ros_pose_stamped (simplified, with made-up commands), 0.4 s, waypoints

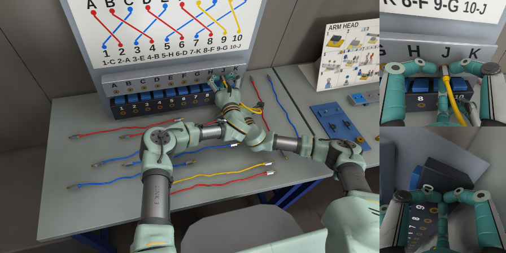R 704 -179 921, 99 12 -7, -8 10 -99, 5, tips 0 -11 132, 9 5 132, -9 5 133. L 700 -129 1045, 99 -11 -2, -8 -81 57, 25, tips 0 21 133, 18 -10 133, -18 -10 132. Base. Camera 74 168 1698, 55 -16 -82, -23 -97 3
right_pose: {position: {x: 0.7042, y: -0.1795, z: 0.9209}, orientation: {x: -0.520, y: 0.513, z: -0.426, w: 0.534}}
right_gripper: {position: 0.0045}
right_thumb: {thumb_x: 0.0000, thumb_y: -0.0107, thumb_z: 0.1324}
right_index: {index_x: 0.0087, index_y: 0.0050, index_z: 0.1324}
right_middle: {middle_x: -0.0086, middle_y: 0.0053, middle_z: 0.1327}
left_pose: {position: {x: 0.7001, y: -0.1289, z: 1.0450}, orientation: {x: 0.692, y: 0.177, z: 0.655, w: 0.248}}
left_gripper: {position: 0.0253}
left_thumb: {thumb_x: 0.0000, thumb_y: 0.0207, thumb_z: 0.1326}
left_index: {index_x: 0.0177, index_y: -0.0105, index_z: 0.1325}
left_middle: {middle_x: -0.0180, middle_y: -0.0102, middle_z: 0.1322}
base: {forward: 0.0000, left: 0.0000, turn_left: 0.000}

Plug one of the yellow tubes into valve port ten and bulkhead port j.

right_pose: {position: {x: 0.7043, y: -0.1795, z: 0.9209}, orientation: {x: -0.520, y: 0.514, z: -0.426, w: 0.533}}
right_gripper: {position: 0.0053}
right_thumb: {thumb_x: 0.0000, thumb_y: -0.0109, thumb_z: 0.1326}
right_index: {index_x: 0.0090, index_y: 0.0054, index_z: 0.1328}
right_middle: {middle_x: -0.0095, middle_y: 0.0053, middle_z: 0.1331}
left_pose: {position: {x: 0.6989, y: -0.1317, z: 1.0457}, orientation: {x: 0.707, y: 0.174, z: 0.637, w: 0.254}}
left_gripper: {position: 0.0250}
left_thumb: {thumb_x: 0.0000, thumb_y: 0.0206, thumb_z: 0.1326}
left_index: {index_x: 0.0178, index_y: -0.0108, index_z: 0.1325}
left_middle: {middle_x: -0.0183, middle_y: -0.0102, middle_z: 0.1319}
base: {forward: 0.0001, left: 0.0000, turn_left: 0.000}
